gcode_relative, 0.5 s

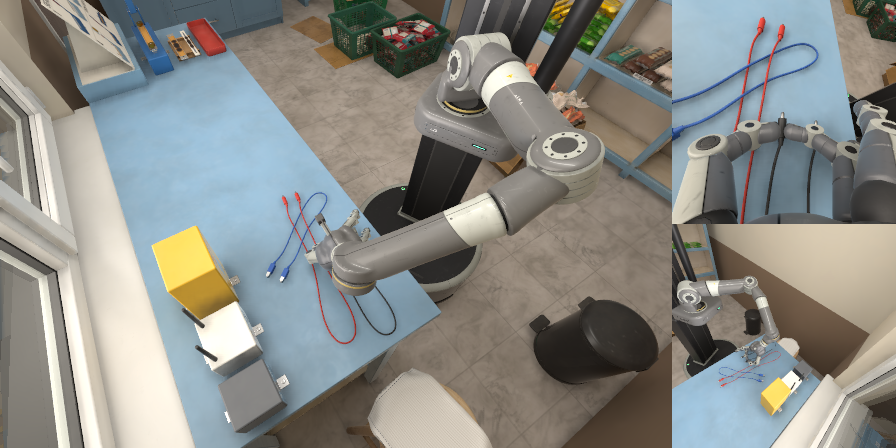R 522 -140 789, -44 -51 -74, -86 48 18, 3, tips 0 -17 159, 30 99 175, 0 10 161, -30 103 173. Camera 896 117 1561, -46 -29 -84, -53 85 0

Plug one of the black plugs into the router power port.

G91 G1 X59.2 Y7.6 Z19.3 A3.2 B5.6 C23.9 S0.0
M100 (thumb) 0.0 0.9 -0.9
M100 (index) 0.0 -1.0 0.4
M100 (ring) 0.0 -5.4 2.8
